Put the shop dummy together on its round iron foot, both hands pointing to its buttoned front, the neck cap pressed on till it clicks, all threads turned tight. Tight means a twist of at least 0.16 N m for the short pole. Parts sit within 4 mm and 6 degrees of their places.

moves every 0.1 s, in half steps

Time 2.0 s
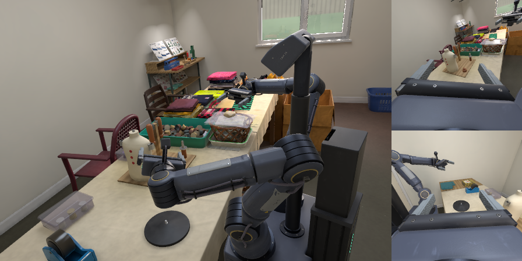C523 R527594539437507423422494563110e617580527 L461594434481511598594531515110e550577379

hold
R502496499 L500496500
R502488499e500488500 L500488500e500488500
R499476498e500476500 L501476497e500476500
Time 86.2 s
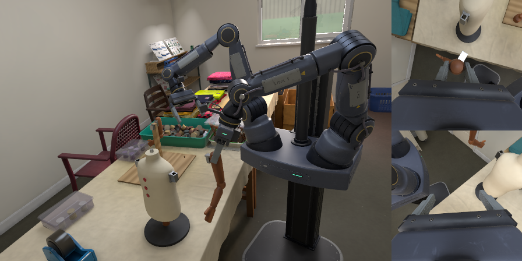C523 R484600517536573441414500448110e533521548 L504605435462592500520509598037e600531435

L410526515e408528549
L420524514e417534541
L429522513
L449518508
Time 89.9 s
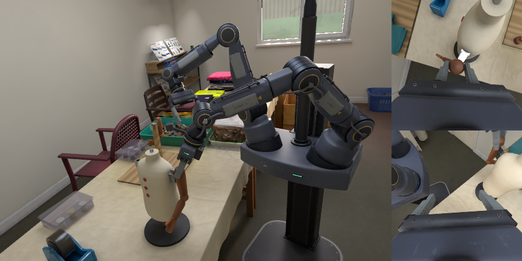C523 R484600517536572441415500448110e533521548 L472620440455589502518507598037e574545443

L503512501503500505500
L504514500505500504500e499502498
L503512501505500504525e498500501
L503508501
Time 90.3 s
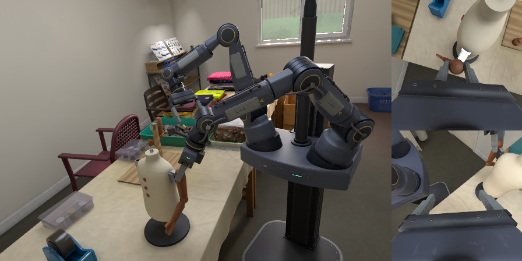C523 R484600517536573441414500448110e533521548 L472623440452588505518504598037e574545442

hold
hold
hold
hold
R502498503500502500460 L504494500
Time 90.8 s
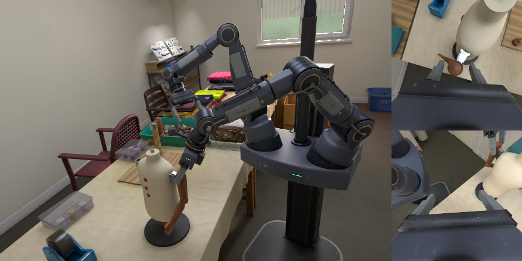C523 R484600517536572441414500448110e533521548 L472624440452587505518504598062e574545442

R492502523501508502460 L512482500
R480506546504516502460 L522466499
R468510572504526502460 L533448497
R458514591504534502473 L539436496500498500500
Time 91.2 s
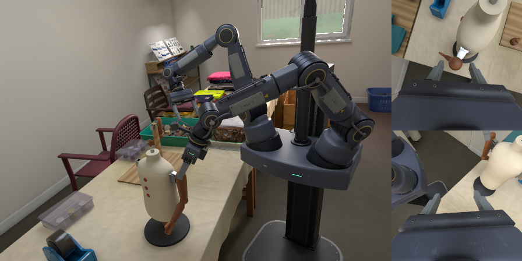C523 R481601523530574440410500456082e532521550 L475619440452587505518504598062e579541442

R455516602505538501500 L545436495503496498500
R453516603508538502500 L547444494506494499500
R453516603508538502500e479516531 L540460493506492499500
R455516602507538500500 L528472496504494500500
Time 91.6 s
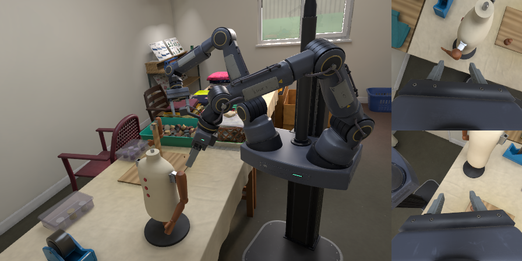C523 R470605548510577437401500485062e528524557 L485606438452587506513501599062e588534442

R454518603507538500500 L513486499
R454518603507538500500
R454516603507538500500 L504500500
R455516605507538500500
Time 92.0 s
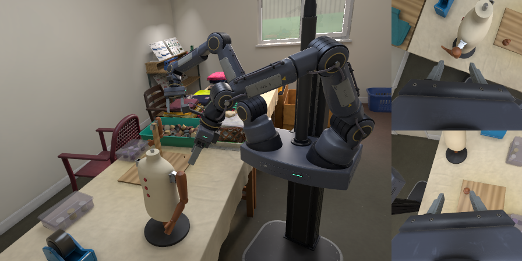C523 R459610570492580440401501514062e523530566 L486604438452587506512500599062e590533442

R455514602507536500500
R455514605507538500500
R454516605506538499500e482540549
R455516607506538499500e482546552
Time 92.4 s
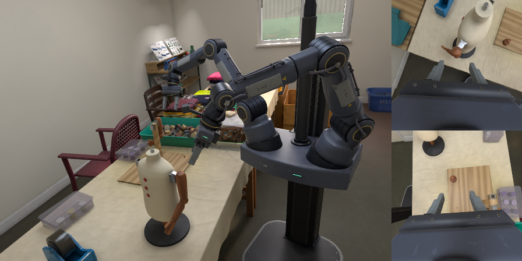C523 R449613593478583448409501540062e518538576 L486604438452587506512500599062e590533442

R455516607506538499500 L503498501
R456514604506538499500
R459514600505536497500
R461516592505534497500
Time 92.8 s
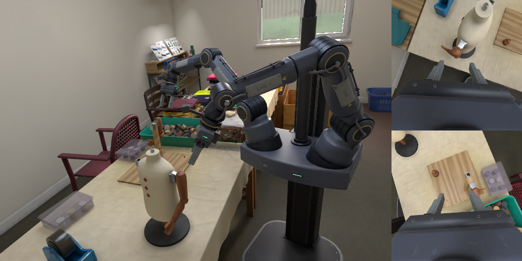C523 R439617616467585459423501564062e513549586 L486604438452587506512500599062e590533442

R461526569504528500500
R465534543504520500500
R474536515502510499500
R481532499
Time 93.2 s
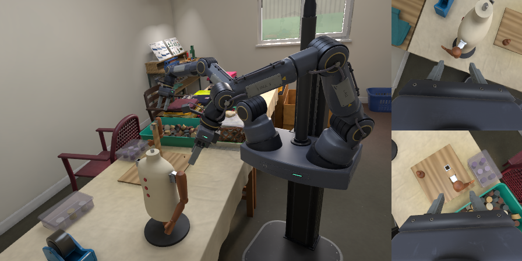C523 R432624626463587466434501575062e508560590 L486604438452587506512500599062e590533442

R493518495501502502500
hold
hold
R502498499
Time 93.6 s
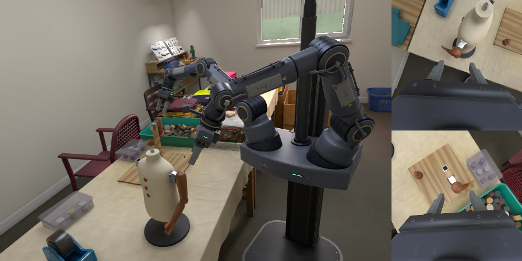C523 R431627626462587467434500575062e507560590 L486604438452587506512500599062e590533442

hold
hold
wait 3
R504496500
R506496499
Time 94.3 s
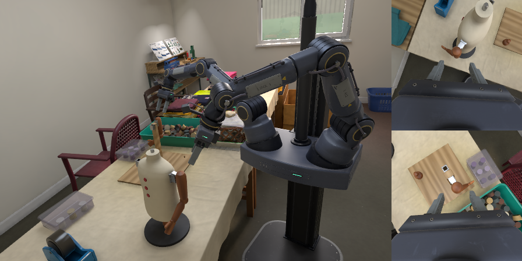C523 R430627625462587467434500575062e507560590 L486604438452587506512500599062e590533442

hold
hold
R503496501
hold
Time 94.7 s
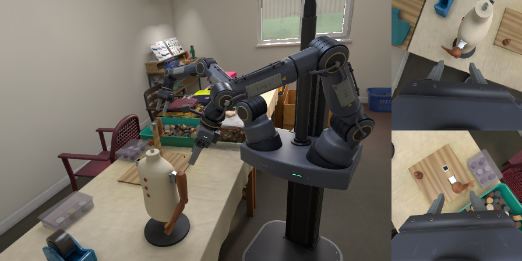C523 R431626625462587467434500575062e507560590 L486604438452587506512500599062e590533442

R499504498
R493518492
R489532488
R486538487
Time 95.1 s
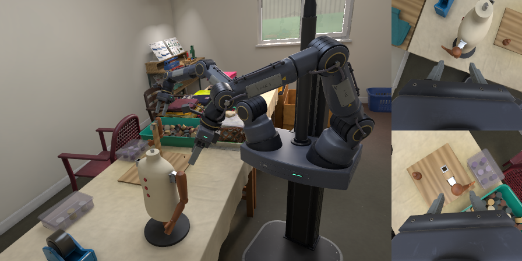C523 R428631624462587467434500575062e506561590 L486604438452587506512500599062e590533442

R485538486
R485536486
R489530488500502500460
R492522491500502500460
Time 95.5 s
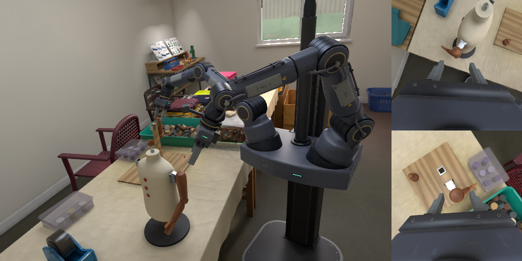C523 R425639621462587467435500576062e503565590 L486604438452587506512500599062e590533442

R496514493500500500460
R501506497
R503500501500500500460
R504498500500500500462
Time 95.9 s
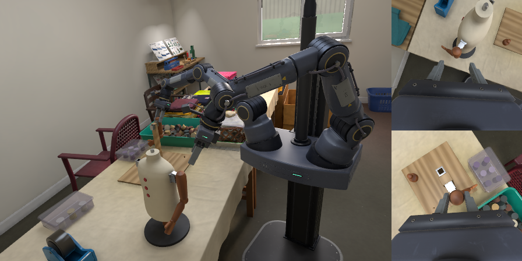C523 R424640620462587467435500576037e502566590 L486604438452587506512500599062e590533442

hold
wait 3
R504476500
R504452500
R509432499501498502500
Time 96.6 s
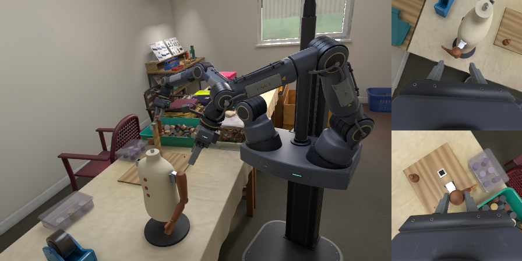C523 R424638620463587467435500576037e503564589 L486604438452587506512500599062e590533442

R517430502501496502500
R538446506501492502500
R559468510502486499500
R581488513502478499500e538474510
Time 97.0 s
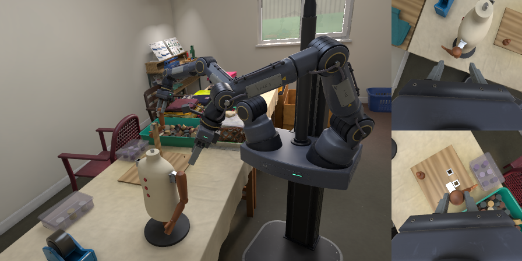C523 R432625621464587466430499572037e507557588 L486604438452587506512500599062e590533442

R600498516503474501500
R609504516503474501500
R613506511504470500500
R608506495504468500500e526466485
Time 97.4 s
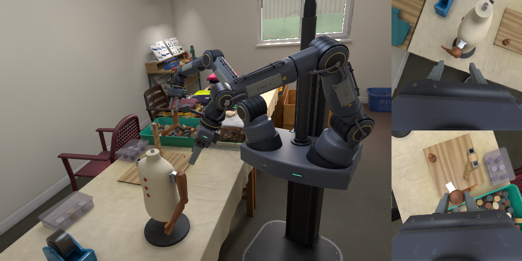C523 R451626624470588462419498558037e517549589 L486604438452587506512500599062e590533442

R601506474504466500500e508460465
R569504439504468500500e494454446
R531500410503474498500
R497500395502480499500
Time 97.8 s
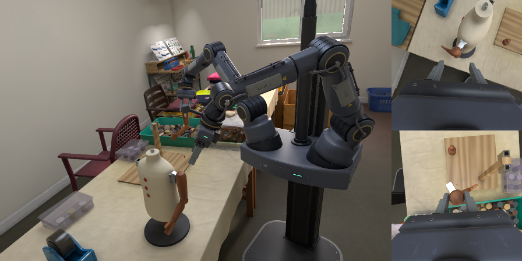C523 R468628613481589459407496536037e518539578 L486604438452587506512500599062e590533442

R476498394500486500500
R465498396500490500500
R464496398501492502500
R463496397501492502500
